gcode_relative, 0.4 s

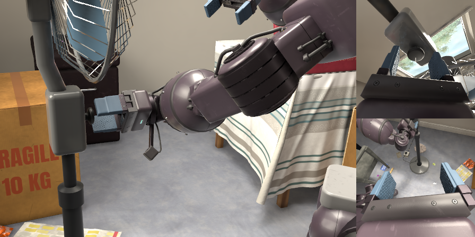R 551 -6 1004, 31 79 -52, 94 -33 6, 94. L 684 389 818, 67 74 0, -47 43 77, 62. Camera 197 1079 1140, 38 -85 -36, -91 -41 3

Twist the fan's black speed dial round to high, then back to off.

T2 G91 G1 X5.3 Y5.8 Z-0.1
